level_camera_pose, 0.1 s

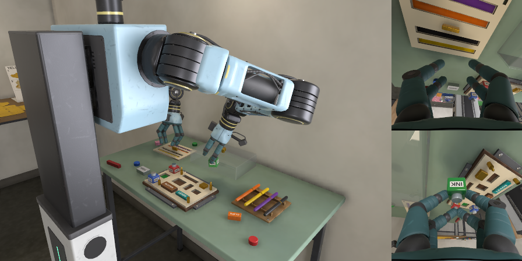R 50 447 934, -41 90 12, -32 -2 -95, 26, tips 19 -21 130, 19 21 131, -19 5 126, -19 -5 126. L -119 482 1152, -14 96 -26, 88 -1 -47, 42, tips 19 29 131, 19 -29 131, -19 -28 131, -19 28 131. Base. Camera 557, 0 35 94, 100 0 0
R513612484459590512468498405026t500500500i500500500m500500500r500500500 L470621538486596474588499453042t500500500i500500500m500500500r500500500 B500500500

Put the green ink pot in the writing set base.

R503612484457590502488496401011t500520493i500469485m500487493r500513493 L467621545491596473595500469042t500500501
